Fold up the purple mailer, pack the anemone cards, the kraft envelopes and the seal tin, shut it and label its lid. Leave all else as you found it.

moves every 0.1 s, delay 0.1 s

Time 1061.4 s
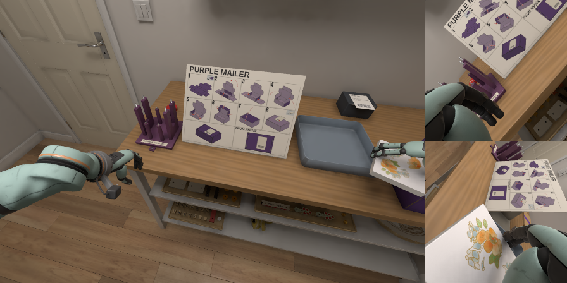C546 R626601324516596521422500562081t514479598i519597600m504596603e636555234 L446608323502600509473509404035t512485605i518437606m503437605e375575261 E500540

hold
hold
hold
hold
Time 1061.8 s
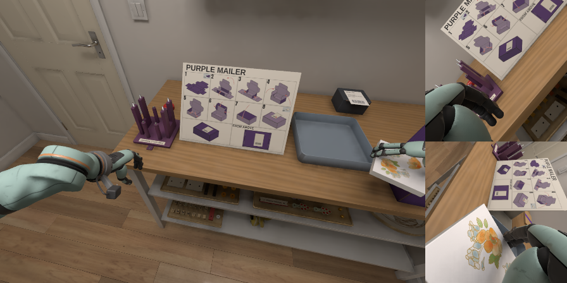C546 R626602323516597520422500562081t515479598i518597600m504595603e635555229 L445609322502600508473509404035t512485605i518437606m503437605e373574259 E500540

hold
hold
hold
hold
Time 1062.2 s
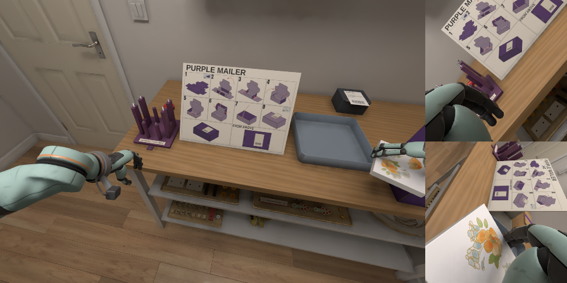C546 R626601323516597520422500562081t515479598i518597600m504595603e635555230 L445608322502600509473509404035t512485605i518437606m503437605e373574260 E500540

hold
E499500
E487499
E461495
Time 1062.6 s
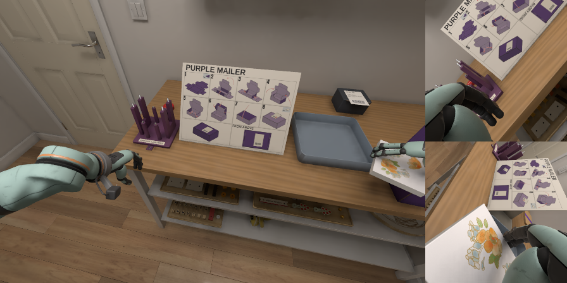C546 R625601323516597520421500562081t515479598i518597600m504595603e635555230 L445609322502600508474509404035t512485605i518437606m503437605e373574259 E500540

E429490
E403487
E393486
E404487
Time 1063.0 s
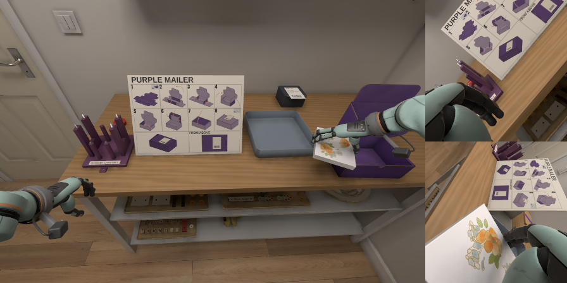C544 R598602351511597524409500541081t515479598i518597600m504595603e631555262 L424609305500600509498509400035t512485605i518437606m503437605e369575227 E486538

E434491
hold
hold
hold
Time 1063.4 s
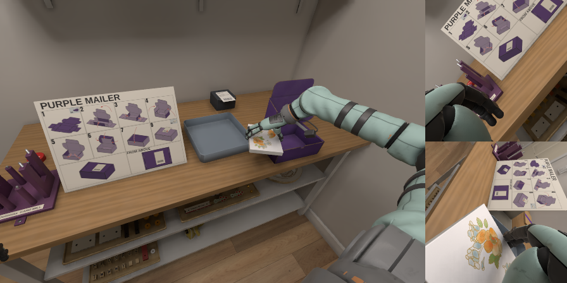C540 R551603376502597526400500508081t515479598i518597600m504595603e611557304 L402611275497600508531509405035t512485605i518437606m503437605e377576183 E466536

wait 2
Rt496504501i500479506m500487502
hold
R512500500500504500500
R527502502500511500500
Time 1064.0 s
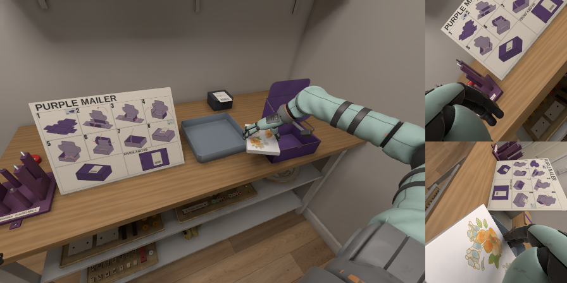C540 R550603377502597526400500507081t514479598i519597600m504595603e610557305 L402611274497600508532509406035t512485605i518437606m503437605e378576182 E466535

R538504503500515500500
R543505503500517500500
R544505504500518500500
R544505504500518499500
